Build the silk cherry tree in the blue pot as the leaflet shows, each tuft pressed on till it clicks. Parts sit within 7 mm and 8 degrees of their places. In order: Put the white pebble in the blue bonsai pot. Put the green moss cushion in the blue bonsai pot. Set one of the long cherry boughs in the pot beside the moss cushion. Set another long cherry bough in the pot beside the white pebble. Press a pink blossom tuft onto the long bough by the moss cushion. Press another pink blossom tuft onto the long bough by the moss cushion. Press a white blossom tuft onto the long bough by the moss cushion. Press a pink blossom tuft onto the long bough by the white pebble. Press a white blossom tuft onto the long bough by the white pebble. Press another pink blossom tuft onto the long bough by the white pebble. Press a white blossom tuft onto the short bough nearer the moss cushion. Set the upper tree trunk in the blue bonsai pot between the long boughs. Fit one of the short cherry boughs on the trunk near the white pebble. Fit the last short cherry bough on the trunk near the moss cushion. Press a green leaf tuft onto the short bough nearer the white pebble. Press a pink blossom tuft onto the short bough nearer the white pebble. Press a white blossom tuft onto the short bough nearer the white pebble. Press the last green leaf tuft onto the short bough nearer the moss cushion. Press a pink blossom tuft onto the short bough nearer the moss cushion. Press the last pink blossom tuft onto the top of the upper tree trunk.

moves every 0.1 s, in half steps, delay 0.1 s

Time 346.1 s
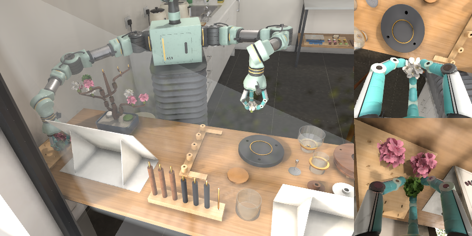C535 R339701493500600500587500451037t500473647i522513647m476514647e357622559 L571658488499600500409499458034t500525646i523488646m479488646e613605545

Rt500506498i496498498m507496497
hold
hold
R501482502t500508497i491495496m510493496
R501468502t500513495i486492493m515490493
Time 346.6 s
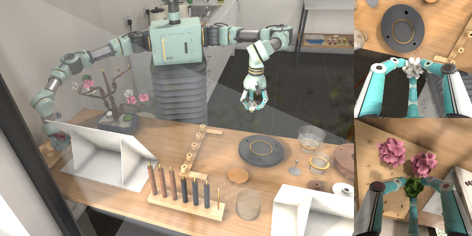C535 R339701493500600500587500451036t500474647i522513647m477514647e357622559 L571658488499600500409499458034t500525646i523488646m479488646e613605545

R502450503t500515494i484490492m518488491
R502440506
R503418508500498500500
R504400509
R507382513500496500500
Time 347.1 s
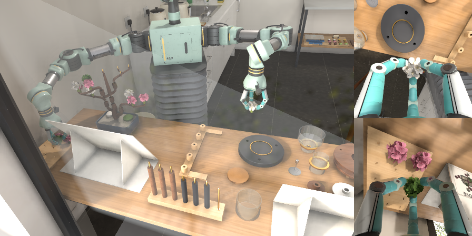C535 R339691494500600500587500451034t500475647i521512646m478513646e356618561 L571658488499600500409499458034t500525646i523488646m479488646e613605545

R509372516500496500500t500515494i483490492m519488491
R513366515500494500500t500517493i481489491m521487489
R516366516500494500500t500518492i480489490m522486488
R522368516500492500500
R524370517500490500500
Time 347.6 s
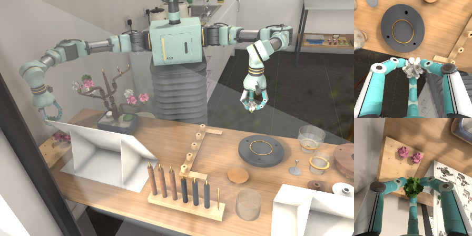C535 R341663496500600499589500455033t500475646i521512646m478513646e354607567 L571658488499600500409499458034t500525646i523488646m479488646e613605545

R526368519500490500500e512432499
R527370517503488500500e518432494
R534370520503488500500e521430495
R544376520500488500500e521432495 Lt501487495i484511492m510507496
R558382522500488500500e521434502
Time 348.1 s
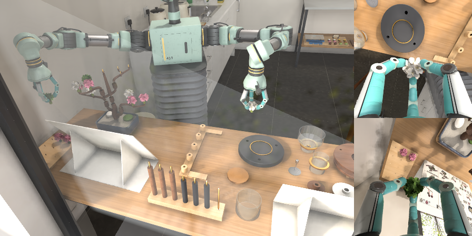C535 R347631501500600500593500463033t500475646i521512646m478513646e356590569 L571658488499600500409499458034t500525646i523488646m479488646e613605545

R572390525500488500500
R589406528501486502500
R601422528500486500500
R614442529500486500500
R621458529500486500500
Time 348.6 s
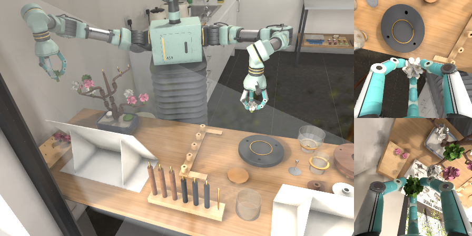C535 R365610506499600499596500473033t500475646i520512646m478513646e360579571 L571658488499600500409499458034t500525646i523487646m479488646e613604545

R629478528502486499500
R630490527502486499500i481488490m521485488e515490480
R630502527502488499500e516494474
R630506527499488498500
R630508527499488498500
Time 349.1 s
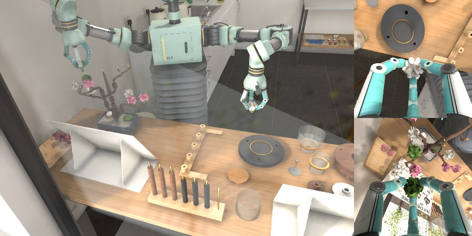C535 R394606512499600499599501483033t500475646i520512646m478513646e363576568 L571659488499600500409499458034t500525646i523487646m479488646e613605545

R629508526499488498500
R629510526500490497500
R631510525500490497500
R631510525500492497500
R631508525500492497500
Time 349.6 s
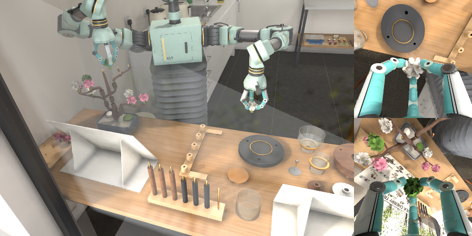C535 R420608518499600498600501491033t500475646i520512646m478513646e369576558 L571659488499600500409499458034t500525646i523487646m479488646e613605545

R632510526500494497500
R629510526500494497500
R616508525
R601506521
R576504517i481489490m521484488
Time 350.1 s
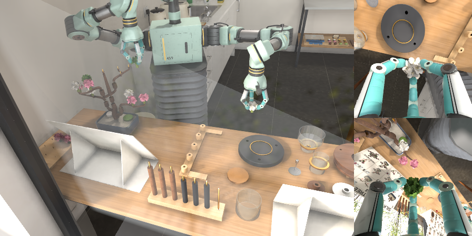C535 R449611524499600498600501496033t500475646i520512646m478513646e385575541 L571659488499600500409499458034t500525646i523487646m479488646e613604545

R554504513
R527500507
R511498505500498500500 Lt501487495i485513491m511506495
R500498503
hold
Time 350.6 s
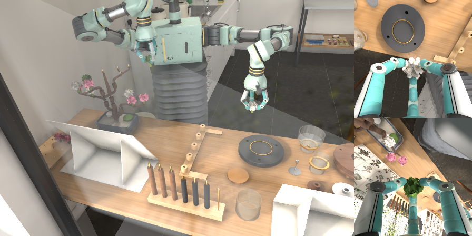C535 R461612526499600499600501496033t500475646i520512646m478513646e395574534 L571659488499600500409499458034t500525646i522487646m479488646e613604545

R497498502499500498500
hold
hold
hold
R500498503
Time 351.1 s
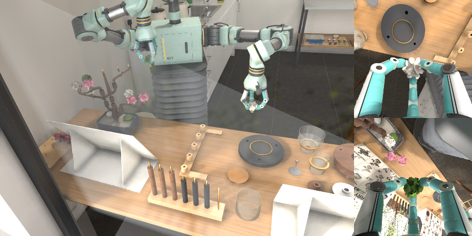C535 R461612526500600498600500496033t500475646i520512646m478513646e395575534 L571659488499600500409499458034t500525646i523488646m479488646e613605545

hold
R497500502
R497500502
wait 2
B500500499
B500500492
B501500479
B502499463
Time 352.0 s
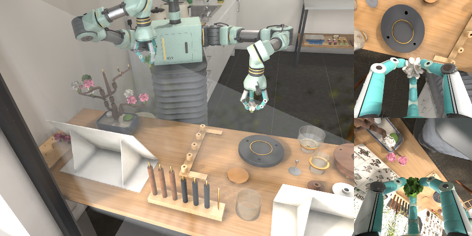C535 R460612526500600498600500496033t500475646i520512646m478513646e394575535 L570659487499600500409499459034t500525646i523488646m479488646e612605544

Rt499518492i482490491m521483488 B503499449
B503498438
B504498430
B504497426
B504498425
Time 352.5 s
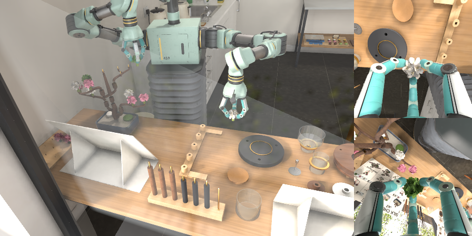C535 R443612532499600498597500477033t500475646i520512646m477513647e380575553 L544659473499600500403499477034t500525646i523488646m479488646e596605521

B503498428
B503498434
B503498445
B502499458
B501499472
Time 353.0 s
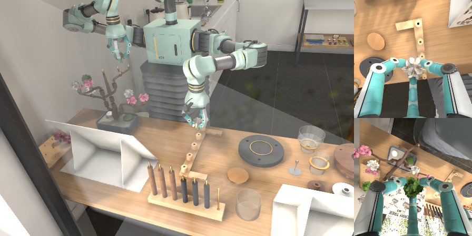C535 R423612544499600498589500454033t500475646i520512646m477513647e367575580 L507658463499600500400499501034t500525646i523488646m479488646e569604497

Rt499518492i483489491m521484488
hold
hold
hold
hold
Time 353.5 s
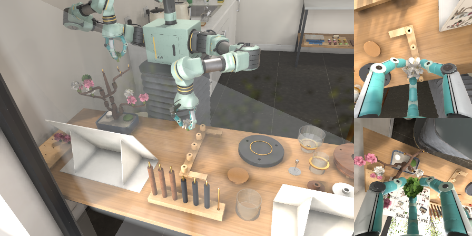C535 R419612548499600499586500450033t500475646i520512646m478513647e365575586 L499659462499600500400499506034t500525646i523488646m479488646e563604493

hold
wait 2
Rt499518492i484489492
hold
hold
R499510506
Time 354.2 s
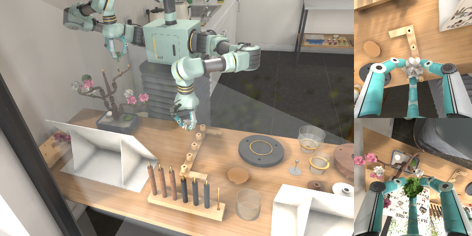C535 R420612547499600499586500450033t500475646i520512646m478513647e365575586 L499659462499600500400499506034t500525646i523488646m479488646e563605493

R500524507498500501500
R501534509497500502500
R501536509 Lt501487495i485512493
R500534507497498502500
R500532507
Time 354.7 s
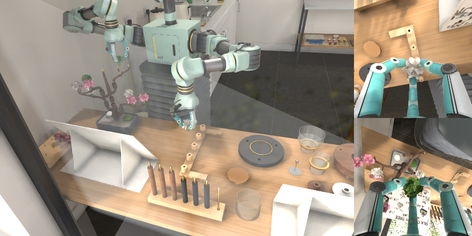C535 R420618548498600497586501450033t500475646i520512646m478513647e364578585 L499659462499600500400499506034t500525646i523488646m479488646e563605493

R499528506
R501524504
R501520504
R500516503
R500514503t499519492i485490492m522484487
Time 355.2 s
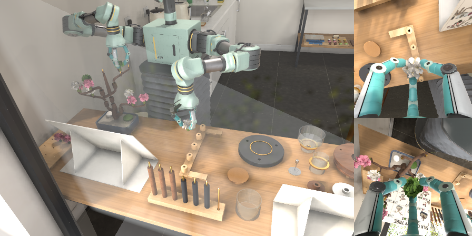C535 R420625549497600497587501450033t500475646i520512646m478513647e362583584 L499659462499600500400499506034t500525646i523488646m479488646e563605493

R500512503t499519492
R501508504t499518492
Rt499518492
R501500502t499518492i485490493
Rt499519492
Rt499519492
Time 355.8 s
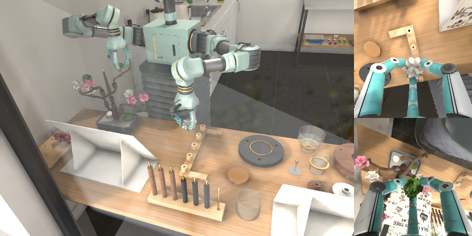C535 R420627549497600497587501450033t500475646i520512646m478513646e362585584 L499659462499600500400499506034t500525646i523488646m479488646e563605493

Rt499518492
Rt499518492
Rt499518492
Rt499518492m522483487
Rt499518492
Rt499519492i485491493m521483487
R498498504t499519492
Rt499518492
Rt499518492
Rt499518492
Rt499518492
Rt499518492
Rt499519492
R501500504t499519492
R501506504t499518492
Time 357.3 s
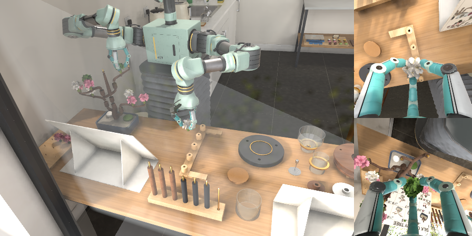C535 R419627549497600497587501450033t500475646i521512646m478513646e362585584 L499659462499600500400499506034t500525646i523488646m479488646e563605493

R502512503t499518492m521483488
R502514503t499518492
R503514505t499519492
R503514505t499518492m521483487
R501514502t499518492m521483488
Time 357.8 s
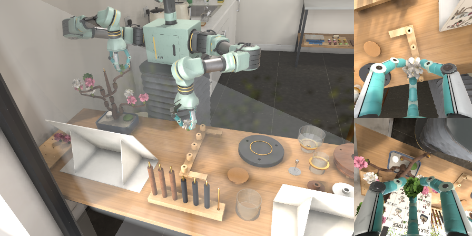C535 R420630550497600497587501450033t500475646i521512646m478513646e361587583 L499659462499600500400499506034t500525646i523488646m479488646e563604493

Rt499518492
Rt499518492
R496508501500500500500t499518493
Rt499517493
Rt499517493
Rt499509497i492495497m511490495
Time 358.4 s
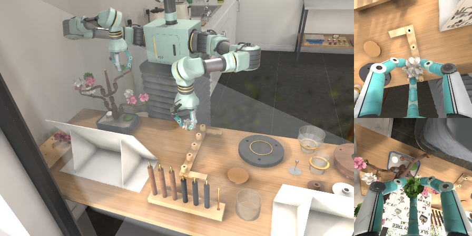C535 R421630550497600497587501450033t500476646i521512646m478514646e361587582 L500659462499600500400499506034t500525646i523488646m479488646e563605493

R496506501t500501500i499500500m501500500
R496504501t500498500i501501500m499500500
R496502501t500497500i502501500m498500500
Rt500496500i502501500m497500500
R500496503t500494500i505502500m494502500
R501484504m495502500
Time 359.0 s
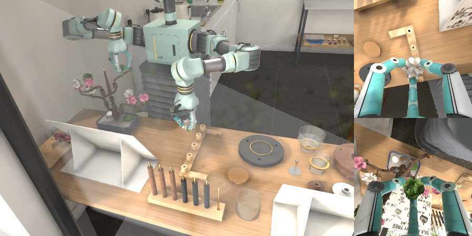C535 R420631549497600497587501450040t500473646i524515646m476515647e361587582 L499659462499600500400499506034t500525646i523488646m479488646e563605493

R502468506t500496500
R501452504i502501500m499500500
R500442503
R485434496
R463428487500498500500
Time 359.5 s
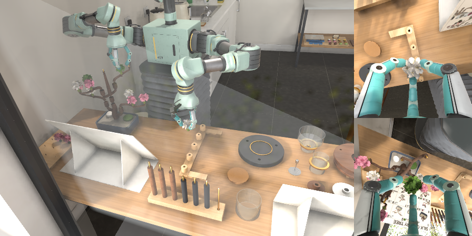C535 R420624549497600497587501450050t500467646i529517647m471517647e362582584 L499659462499600500400499506034t500525646i523488646m479488646e563604493

R434432476
R407448466501496502500
R389470459500496503500
R381488455500494503500
R381504455
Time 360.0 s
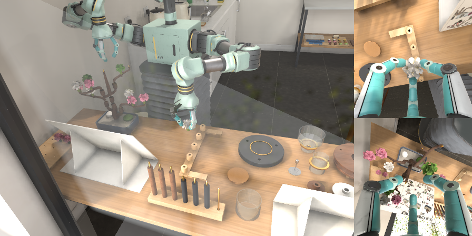C535 R405611543497600497588502452051t500467646i529517647m471517647e362574594 L499659462499600500400499506034t500525646i523488646m479488646e563605493

R381516455498496501500
R381526455498496501500
R384536455498494501500
R388546457500494503500
R391554458500494503500
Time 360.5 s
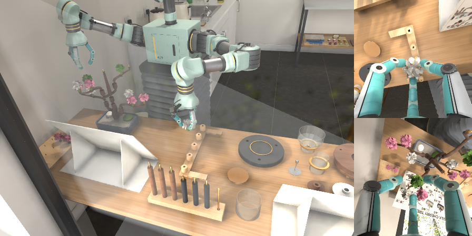C535 R379615532497600497590501456051t500467646i529517647m471517647e359576597 L499659462499600500400499506034t500525646i523488646m479488646e563605493

R396562458500494503500
R400568461500494503500
R406576462500494503500
R411582465
R418590468498496501500
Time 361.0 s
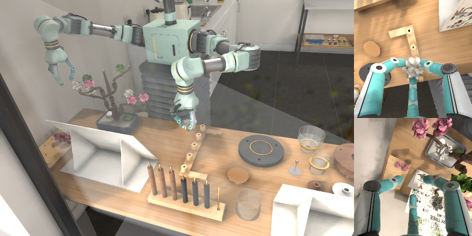C535 R353631521497600498592502460051t500467646i529517647m471517647e357587591 L499659462499600500400499506034t500525646i523488646m479488646e563604493

R425596470498494501500
R431602473
R441608476500494503500
R450614479
R460618482498494501500
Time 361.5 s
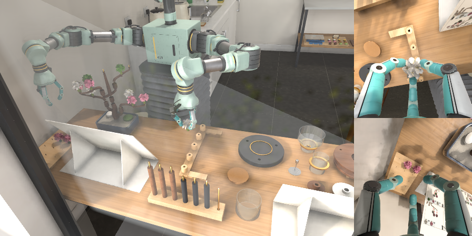C535 R337652514497600498593502463051t500467646i529517647m471517647e357598584 L499659462499600500400499506034t500525646i523488646m479488646e563604493

R469618488498496501500
R478612494498496501500
R488596497
R493576500498498501500
R498554501
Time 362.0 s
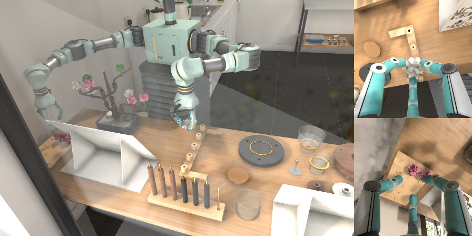C535 R330678511496600497594502467051t500467646i529517647m471517647e358614579 L499659462499600500400499506034t500525646i523488646m479488646e563604493

R502534503
R502518503
hold
R502500503500500500500
hold
